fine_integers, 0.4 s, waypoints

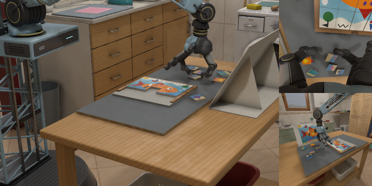R 773 214 57, -10 1 -100, -99 8 10, 46, tips 0 -36 158, 30 124 157, 0 34 160, -30 125 157. Camera 1407 -1544 667, -43 83 -35, 89 45 -3
77275,21416,5747,20782,-22622,-1092,4630,0,-3594,15777,3034,12433,15684,0,3367,16012,-3034,12481,15690

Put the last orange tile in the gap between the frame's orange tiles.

84452,28172,4398,21050,-22581,-782,4699,0,-3616,15776,3034,12443,15673,0,3357,16006,-3034,12446,15718
